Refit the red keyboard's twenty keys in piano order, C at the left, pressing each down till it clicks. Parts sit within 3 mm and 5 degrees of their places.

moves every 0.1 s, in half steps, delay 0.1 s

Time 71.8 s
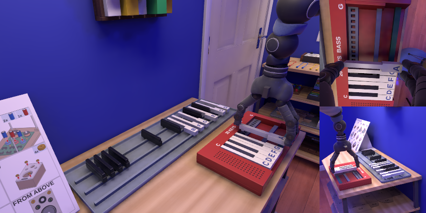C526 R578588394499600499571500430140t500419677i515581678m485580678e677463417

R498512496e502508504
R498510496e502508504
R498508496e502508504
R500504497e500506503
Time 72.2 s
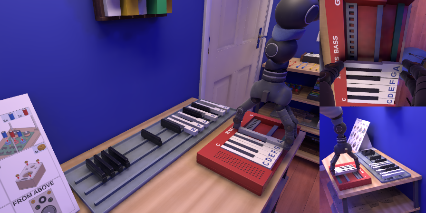C526 R577591394499600499572500430140t500419677i515581678m485580678e676464417

hold
R500500497
hold
hold
Rt500505501i500495501m500496501
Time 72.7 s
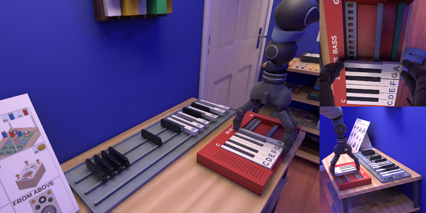C526 R577592394499600499571500430140t500419677i515581678m485580678e676464417

Rt500501500i500500501m500499500
Rt500499500i500502500m500502500
Rt500497500i500503500m500503500
Rt500496500i500503500m500504500
Rt500495500i500505500m500504500
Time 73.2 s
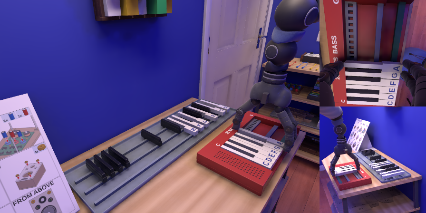C526 R577592394499600499571500430144t500417677i515583678m485583678e676464417

Rt500494500m500503500
hold
Rt500496499
hold
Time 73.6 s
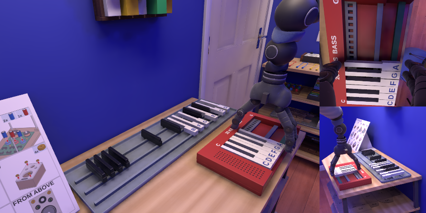C526 R577592394499600499571500430153t500410677i515588678m485587678e676464417

R499488499
R500470497
R488466513t500501500
R468478541501500499500t500502500e476490497
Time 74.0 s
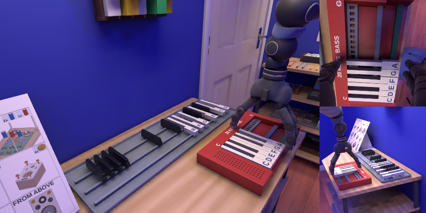C526 R577589395499600499572500430153t500409676i515588678m485587678e677463417

R449492565503500497500e455494499
R446500572e452504502
R456508560e463510505
R476516535
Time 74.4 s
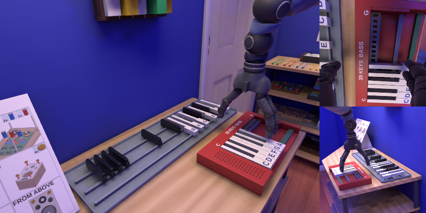C526 R567588409500600499571499430153t500411676i515588678m485587678e669461417

R491518513
R497514500504500504500
R500510497
R500508497504500504500
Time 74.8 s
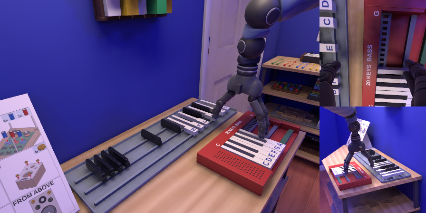C526 R565591412499600500572501430153t500411676i515588678m485588677e666463417

R500510497m500499501
R500510497
hold
hold
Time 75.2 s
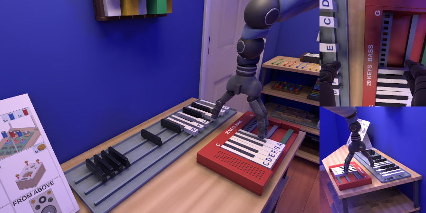C526 R564592412500600500572500430153t500411676i515588678m485589677e666464418

Rm500497502
R503496494t500497501i500503500m500500502
R501478496504500501500
R486470498501500499500t500498500m500501501
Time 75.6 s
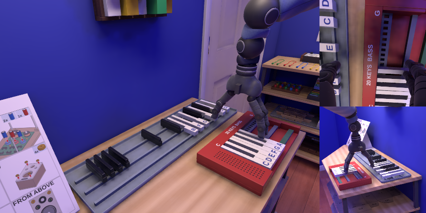C526 R565591412500600500572500430153t500408677i515590678m485589679e666464418

R460474499m500501500
R431486499501502501500m500501499e436492493
R405492501e412496490
R391496501e397502488
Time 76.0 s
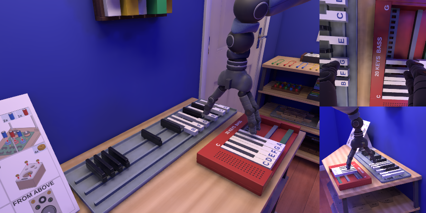C526 R554587413500600500571500430153t500408676i515591678m485590679e658461416

R388498501e394508486
R391500510e397514483
R398510521501502501500e403522482
R411516533e414528485
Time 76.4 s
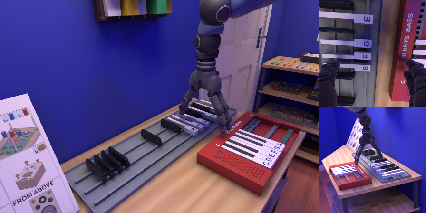C526 R531588415501600500571499430153t500408676i515591678m485591678e635461413

R428522540e427530488
R452520538
R472514526
R485506514
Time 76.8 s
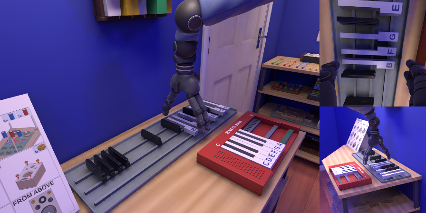C526 R517593423501600499571499429153t500408676i515591678m485591678e620466410

R494500503
R500498500
hold
hold
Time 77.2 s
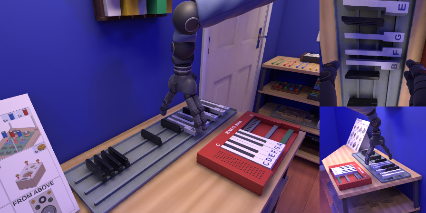C526 R516593424500600500571500429153t500408676i515591678m485591678e618467410

R500498497
R500500497t500505500i500495500m500496500
R500510497t500512500i500488500m500488500
R500518497t500512500i500489500
R500514497t500501501i500501500m500501500
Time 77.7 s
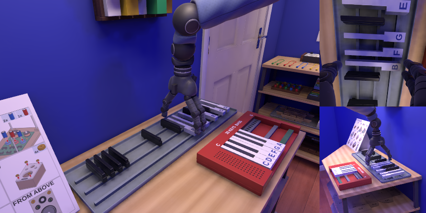C526 R516595424500600500571500429144t500416677i515582679m485582679e618468410

Rt500502502i500500501m500500501
Rt500504502i500498502m500497502
Rt500506501i500494501m500494501
R500494497t500506501i500495501m500495501
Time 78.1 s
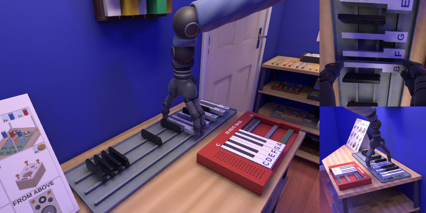C526 R516597424500600500571500429142t500418678i515582679m485582679e618470410

R500492497t500506501i500495501m500495501
R500482497t500508501i500495501m500494501
R503474494t500509501i500494501m500493501
R516468482t500510502i500493502
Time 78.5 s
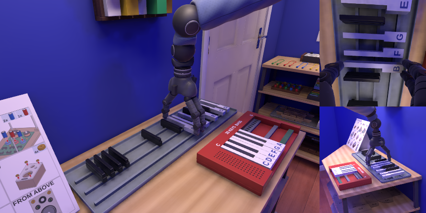C526 R516595424500600500571500429140t500419677i515581679m485581679e618469410

R536466466i500492501m500492502
R560462452e556474510
R577462445e570472512
R592472449e583480516
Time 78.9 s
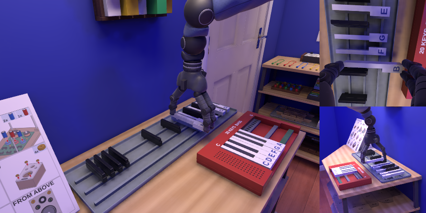C526 R525588417500600501571501429140t500419677i515580678m485581679e626464411

R600484458e589490518
R604494465e592498518
R605496468e593502517
R609498469e596504514
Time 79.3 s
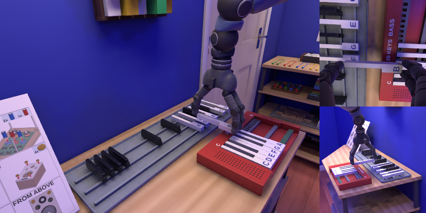C526 R546585408499600501571501429140t500419677i515580678m485581679e646459414

R608496470e597506509
R606498469e598510508
R603498469e595512505
R589500473e579512502
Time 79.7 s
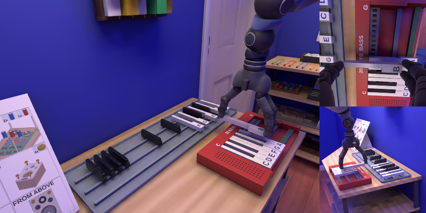C526 R569585402499600501571501429140t500419677i515580678m485581679e667460416

R567504480e559512500
R542508487
R521508492
hold
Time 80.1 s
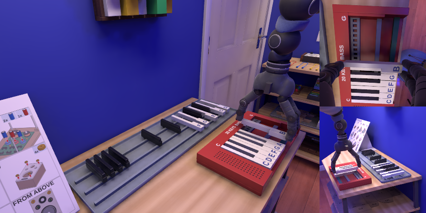C526 R581586399499600500571501429140t500419677i515580678m485581679e681462416

hold
hold
R501502501497500503500
R503506506493500507500
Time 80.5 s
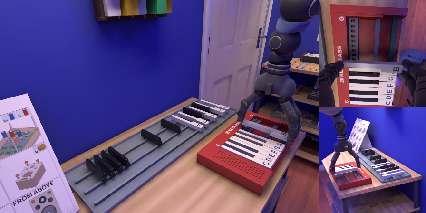C526 R582587399500600500571500429140t500419677i515580678m485581679e682462416

R504512504
R501514499
R497512494
R496508496
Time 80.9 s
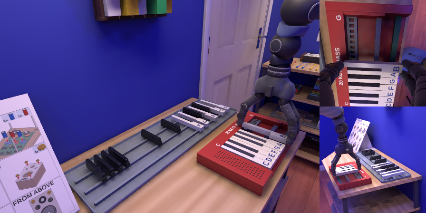C526 R582590400497600497571500429140t500419677i515580678m485581679e685466417

R498508496
R500508497
R501508499
hold
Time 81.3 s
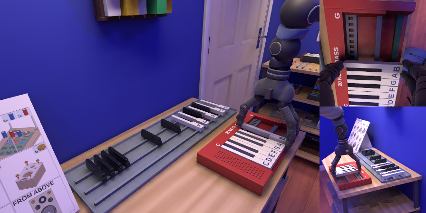C526 R582592399496600498571501429140t500419677i515581678m485581679e685467417

hold
hold
R500498497500500500500
hold
hold
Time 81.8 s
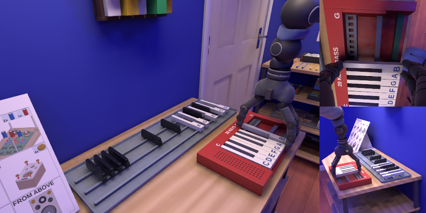C526 R582592399495600498571502429140t500419677i515581678m485581679e685467417

hold
R500496497500500500500
hold
R500498497
hold
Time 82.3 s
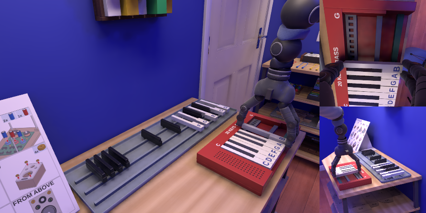C526 R582592399495600498571502429140t500419677i515581678m485581679e686467417

Rt500507502i500494502m500495501
Rt500502500i500498500m500499500
Rt500499500i500501500m500501500
Rt500498500i500502500m500502500
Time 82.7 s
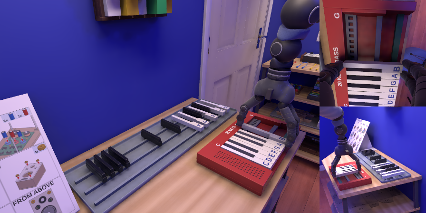C526 R582592399496600498571502429141t500419677i515581678m485582678e686467417

Rt500497500i500504500m500503500
Rt500495500i500505500m500504500
Rt500495500
hold
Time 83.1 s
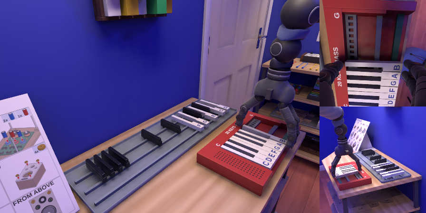C526 R582592399496600498571502429149t500415677i515586678m485586678e686467417

hold
hold
R500494497
R499480499499500499500
R495468506500500497500
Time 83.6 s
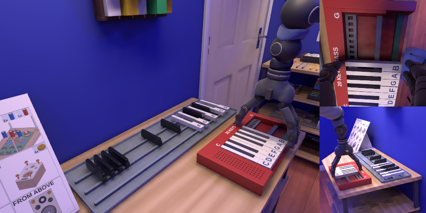C526 R582592399496600498571502429153t500411677i515588678m485587678e686467417

R476472530503498494500
R456486555507496493500e441482500
R445498569e436490502
R450504568e449502503
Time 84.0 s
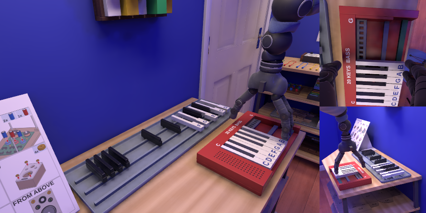C526 R577587406499600499572500430153t500411677i515588678m485587678e679464417

R468514547
R487518520
R494516503503500503500
R496512499504500504500
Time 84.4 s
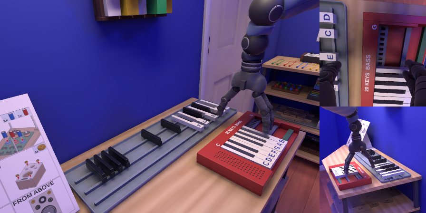C526 R570590417500600499572499431153t500411677i515588678m485587678e672465418

R497508497504500504500
R500510497504500504500
hold
hold
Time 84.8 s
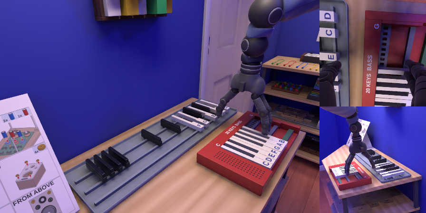C526 R569591417499600500572501431153t500411677i515588678m485590677e671466418

R501508496m500496502
hold
R501502496t500497499i500503500m500498502
R501486496504502501500
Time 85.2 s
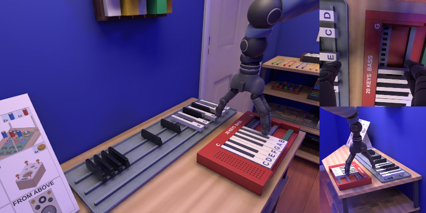C526 R569592417499600500573500431153t500411677i515588678m485590677e671466418

R500470503501502499500t500497500
R494470522m500500501
R490482547m500502499e493494499
R484492574501498501500e483500501
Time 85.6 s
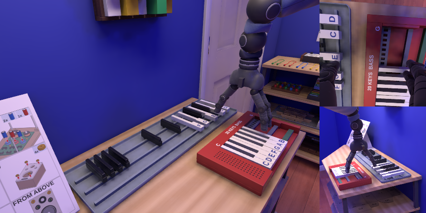C526 R569588419500600500572499431153t500408677i515591678m485589679e671464417

R478494590e473506503
R475496596e468510503
R474500595501498501500e458510502
R465506590
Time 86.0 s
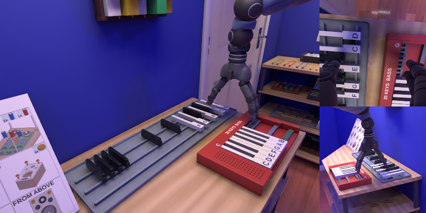C526 R564587438500600499573499431153t500408677i515591678m485590678e666464417

R455512583503498500500
R452518568
R456518546
R468512530
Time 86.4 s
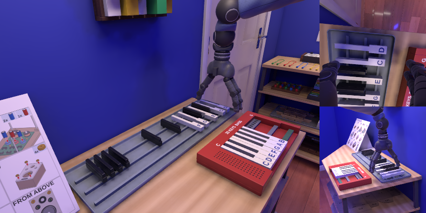C526 R556590455500600499574499432153t500408677i515591678m485591678e653467418

R481506515e475524504
R492502506e489524506
Re494514503
hold
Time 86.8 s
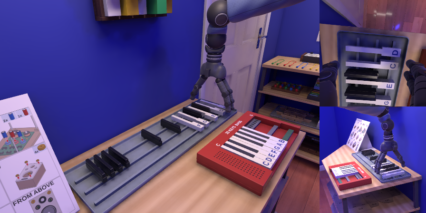C526 R551592460500600500574499432153t500408677i515591678m485591678e647471418

hold
hold
R498498496t500501500i500498501m500498501
R497512497500498500500t500510499i500490500m500490500
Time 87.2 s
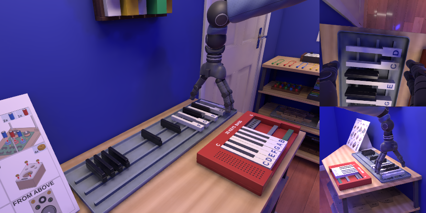C526 R551593460500600500574500432153t500408677i515591678m485591678e647470418

R496524496t500512500i500487500m500487500
R497518497t500510499
Rt500500501i500501500m500501500
R501498496t500503502i500498502m500498502
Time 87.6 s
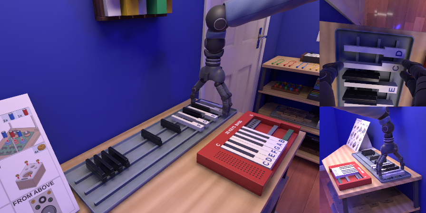C526 R550596460500600500574500433140t500418676i515580678m485580678e646473419

Rt500508503i500494503m500494503
hold
R500494497t500510502i500493502m500492502
R500484497i500493501m500493501
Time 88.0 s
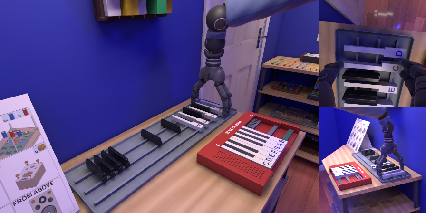C526 R550596460500600500574500433140t500418678i515580679m485580679e646473419

R503474494
R516468482
R531466466
R548462447
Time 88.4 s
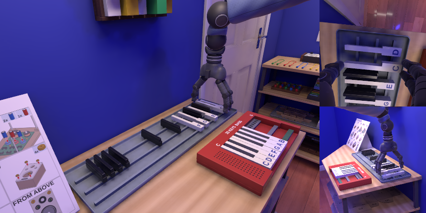C526 R552592459500600500574500433139t500418678i515580679m485580679e649470418

R559462432
R560470419e571482499
R552482412e564488498
R548492406e555496499
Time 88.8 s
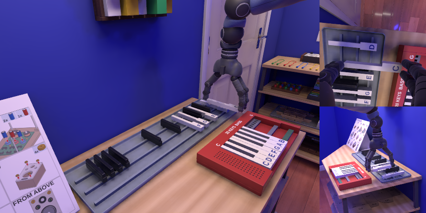C526 R563586446500600501574501433139t500418678i515580679m485580679e664466418

R547496403e552502499
R546498404e550504499
R547496403e547506499
R547498403e544506499
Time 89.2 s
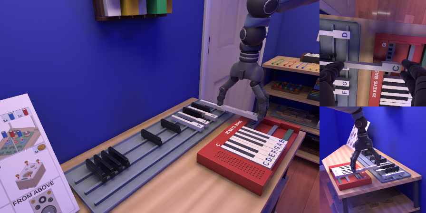C526 R573585426499600501574501433139t500418678i515580679m485580679e677464417

R546498407e540506498
R538502422e531506498
R528504439e521508500
R516506461e511508502
